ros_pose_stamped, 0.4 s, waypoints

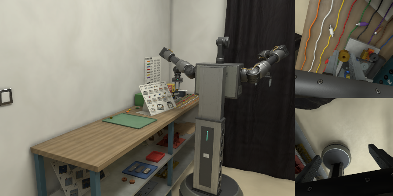R 568 -273 257, 0 0 -100, 0 -100 0, 110. L 397 551 167, -1 -1 -100, -28 96 -1, 25. Base. Camera -1982 -601 612, 82 53 -20, 54 -84 0
right_pose: {position: {x: 0.5679, y: -0.2729, z: 0.2565}, orientation: {x: 1.000, y: 0.000, z: 0.000, w: 0.000}}
right_gripper: {position: 0.1100}
left_pose: {position: {x: 0.3974, y: 0.5510, z: 0.1666}, orientation: {x: 0.142, y: -0.990, z: 0.005, w: 0.003}}
left_gripper: {position: 0.0247}
base: {forward: 0.0000, left: 0.0000, turn_left: 0.000}

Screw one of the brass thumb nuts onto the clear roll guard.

right_pose: {position: {x: 0.5676, y: -0.2730, z: 0.2566}, orientation: {x: 1.000, y: 0.000, z: 0.000, w: 0.000}}
left_pose: {position: {x: 0.4320, y: 0.5883, z: 0.1378}, orientation: {x: 0.265, y: -0.964, z: 0.003, w: -0.001}}
left_gripper: {position: 0.0000}
